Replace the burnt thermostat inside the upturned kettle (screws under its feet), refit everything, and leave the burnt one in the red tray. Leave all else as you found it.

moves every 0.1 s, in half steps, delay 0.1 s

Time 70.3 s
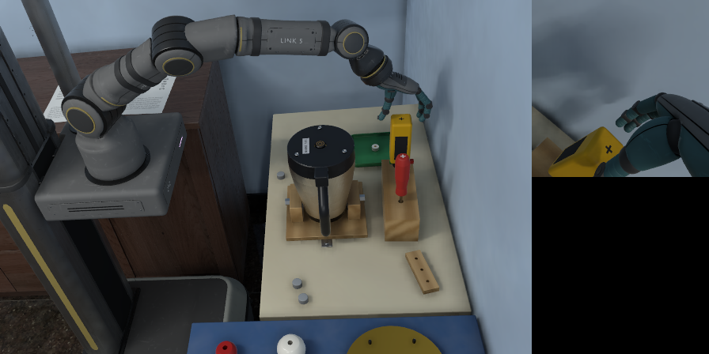C542 R543678484500600500599500488063t513500606i518574605m504577605e440619474

R498568500t500503498
R498556500t500498500i500497500m500496500
R500534500t500500499i500499500m500499500
R500518500t500504500i500498500m500499500
Rt500512500i500495500m500497500
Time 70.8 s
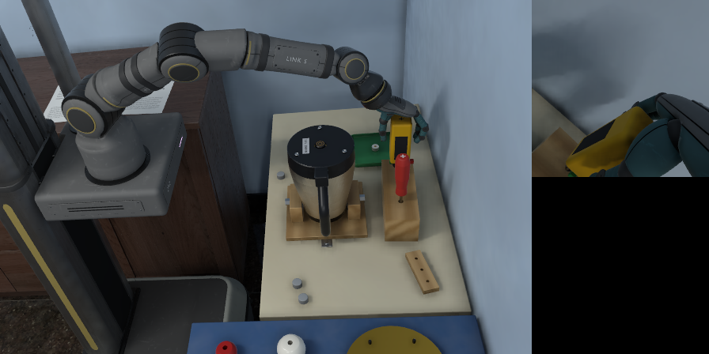C542 R543691484500600500599500488054t513504605i518571605m504572605e442622474

Rt500501500i500501500m500501500
Ri500503500
Rt500494500
Rt500499500i500496500m500495500
Ri500496500
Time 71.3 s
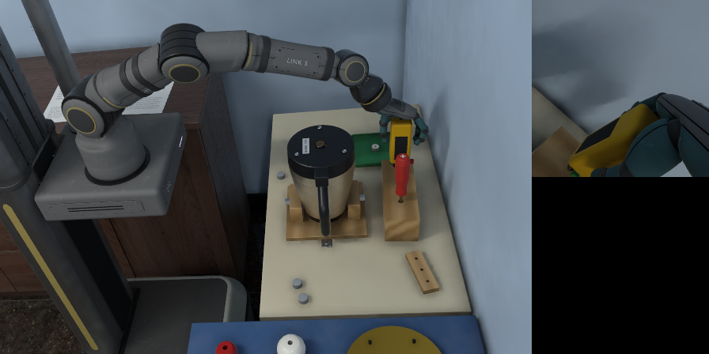C542 R543692484500600500599500488052t513507605i518571606m504572605e443622475

Rt500501500i500496500
Rt500499500i500495500m500495500
Ri500495500m500495500
Ri500495500m500495500
Rm499500500
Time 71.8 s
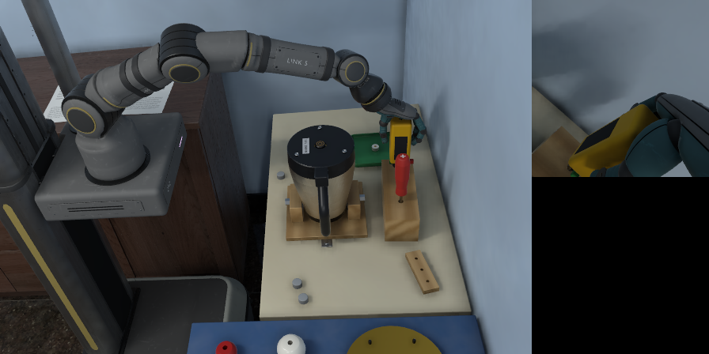C542 R543692484500600500599500488045t513507605i518564606m504564605e443622475

R498500498t501514499i500492498m500497499
Rt502528496i500484496m500492498
Rt503535491i499478493m500488496
Rt502530491i499477493m500488496
Rt502533489i499474491m500484495
